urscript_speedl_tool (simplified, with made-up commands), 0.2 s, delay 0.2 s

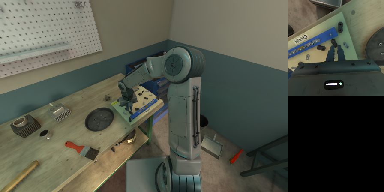R -103 579 462, 0 100 0, -92 0 -38, 10. Base. Camera 643, 0 70 72, 100 0 0

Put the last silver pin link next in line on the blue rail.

speedl(in_tool([-0.037, 0.049, 0.015, -0.01, 0.02, -0.94]), a=5)
rq_move(232)
set_base([0.000, 0.000, 0.00])
